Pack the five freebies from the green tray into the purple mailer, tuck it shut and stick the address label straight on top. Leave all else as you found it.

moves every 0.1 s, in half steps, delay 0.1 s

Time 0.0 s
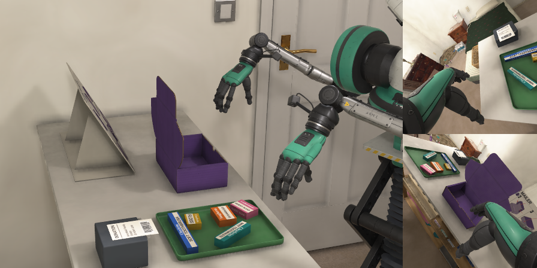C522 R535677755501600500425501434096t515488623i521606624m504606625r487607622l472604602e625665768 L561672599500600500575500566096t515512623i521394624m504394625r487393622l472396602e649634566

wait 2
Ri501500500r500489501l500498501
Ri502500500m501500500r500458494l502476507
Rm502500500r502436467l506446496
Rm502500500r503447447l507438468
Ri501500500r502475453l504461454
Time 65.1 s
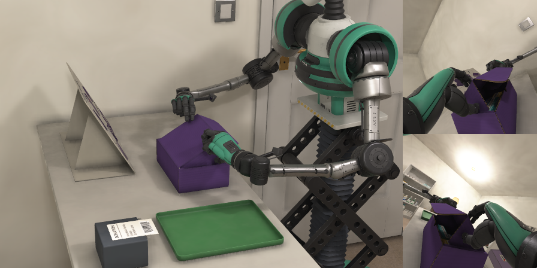C522 R496693753509552415494415447034t515523624i523573625m506572625r491540560l479540554e560679850 L515693700455555571546582466050t515487625i523423625m506420625r490460566l479461560e627687671

R497490504505502497500i500498500m500499500r500501500
R496476509510506494500i500501500m500501500r500500501l500499501 Li500497501
R496468514518510487500i500502500m500502500 Li500498500
R500472512524512482500t500497500i500504500m500504500r500499501
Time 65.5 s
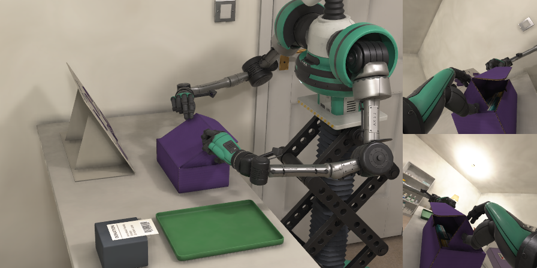C522 R496689754508558419488420442035t515523624i523573626m506572625r491540560l479539554e559675854 L515693700455555571546582466052t515487625i523420626m506420625r490460566l479461560e627687671

R501478511529512479500t500491500i500509500m500509500r500500502l500500502
R502482508531512478500t500485500i500513499m500514500r499501504l501499502
R501482506531512478500t500481500i500516499m500518500l501499503 Li501501500
R503482505529514479500t500484500i500513499m500514500r500500503l500500502
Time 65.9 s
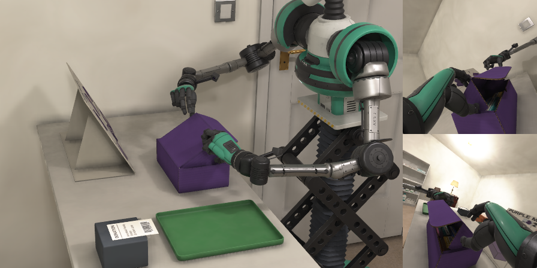C522 R496686756512572432471437428062t515509624i523587625m506586625r490541564l479538557e555663863 L515693700455555571546582466052t515487625i523419625m506420625r490460566l479461560e627687671

R505482504529514479500i500508500r500500502l500500502 Li501502500
R505484502527516478500 Li500502500
R504484500527518478500m500501500r500500501l500500502
R505486497524522477500
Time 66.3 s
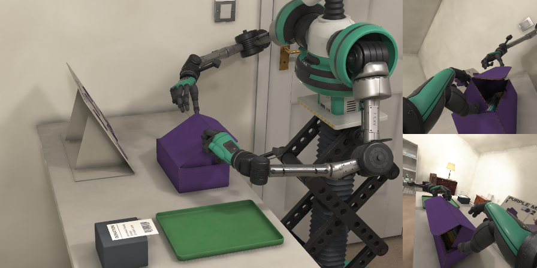C522 R497683757517582445454457422080t515499624i523595625m506594625r490540565l479538559e551651868 L515693700455555571546582466052t515486625i524419625m506420625r490460566l479461560e627687671

R506484494522524478500
R508486491521526477500
R509488488519528478500 Li500503501
R509490488519530480500
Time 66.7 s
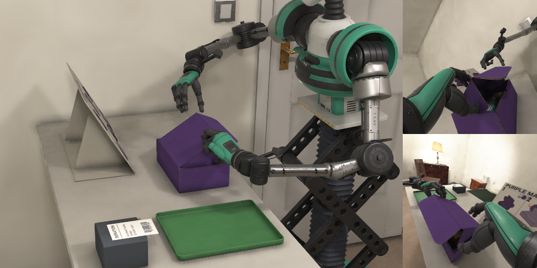C522 R498681756521586454435477428080t515499624i523595625m506594625r490540566l479539560e547645868 L515693700455555571546582466052t515486625i524419625m506420625r490460566l479461560e627687671

R512492489517532481500 Li500503500
R514492488513534481500
R517496486509534483500
R522500486507536487500
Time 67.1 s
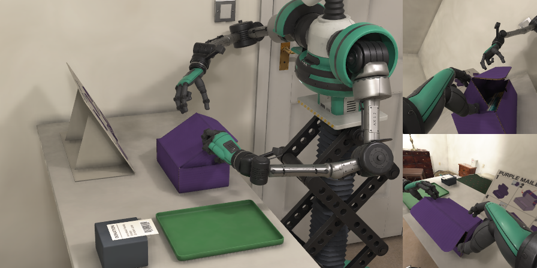C522 R501680754522587456418492443080t515499624i523595625m506594625r490540566l479539560e545645866 L515693700455555571546582466051t515486625i524420626m506420625r490460566l479461560e627687671

R523504487505538488500e494508490
R524506486503538489500e493512488
R520514486500532491500 L501496497503500501500
R517526490499526494500 L500488496506500503500
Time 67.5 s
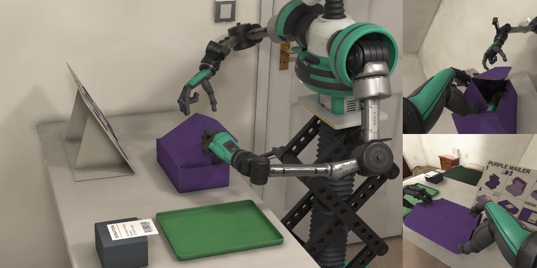C522 R505681751517587453406500466080t515499624i523595625m506594625r490540566l479539560e544648864 L515693700455554571546582467051t515486625i524420626m506420625r490460566l479461560e627687671

R509524495500516496500 L498486497
Li499502499
L500496500i499500500
Li500498500
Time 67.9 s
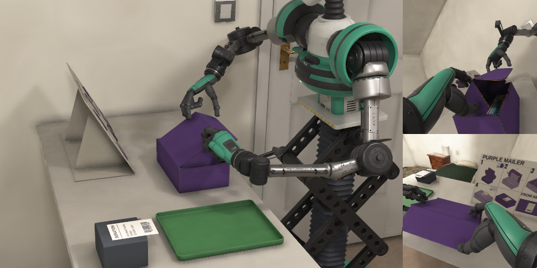C522 R506684750515586452404501472080t515499624i523595625m507595625r490540566l479539560e544650863 L515691699454552572545583469051t515486625i523421625m506420625r490460566l479461560e626687672

hold
L498496497t500496500i501503500m500503501
Rm500499501 L489484481501498493500t500495500i500505500m500504501
L477474467503496485500t500495500m500504500e482480464
L468480468504494475500t500495500i500505500m500505500
L466494476504490466500t500496500i500505500m500506500
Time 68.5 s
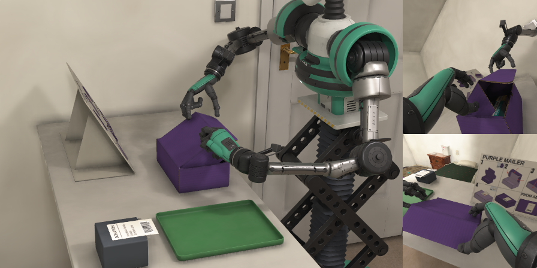C522 R506684750515586452404501472081t515499624i523595625m507595625r490540566l479539560e544650863 L512687695457554572552580470042t515482625i524425625m506424625r490460566l479461560e623684666

Rm499498500 L465500483503488461500t500496500i500505500
L464502486503488461500t500495500i500505500m500505500
L464502486503488464500t500495500i500505500m500506500
Rm499498500 L464502486503488464500t500495500i500505500
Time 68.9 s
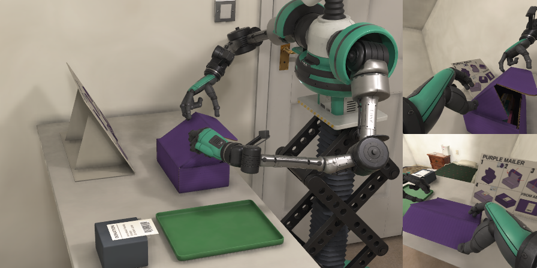C522 R506684750515586452404501472081t515499624i523595625m507595625r490540566l479539560e544650863 L505688692468563571573564476031t515477625i524432625m506431626r490460566l479461560e618678660

L464502486503488461500t500495500i500505500m500506500
L464502486503488461500t500495500i500505500m500506500
L464502486503488461500t500495500i500505500m500506500
L465504487503488461500t500495500i500505500m500506500
